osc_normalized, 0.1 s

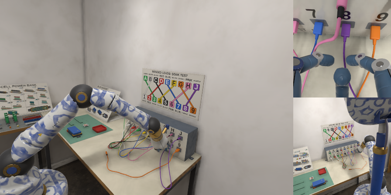R 673 -219 65, 57 12 -81, -31 -88 -35, 24, tips 0 -23 137, 14 8 143, 18 -10 95. Base. Camera 30 -677 561, 70 67 -24, 70 -71 6

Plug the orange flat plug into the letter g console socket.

[-0.090, -0.007, 0.020, -0.042, -0.004, -0.001, 0.62, 0.000, 0.000, 0.000, 0.008, 0.009, 0.009, 0.000, 0.000, 0.000, 0.000, 0.000, 0.000]
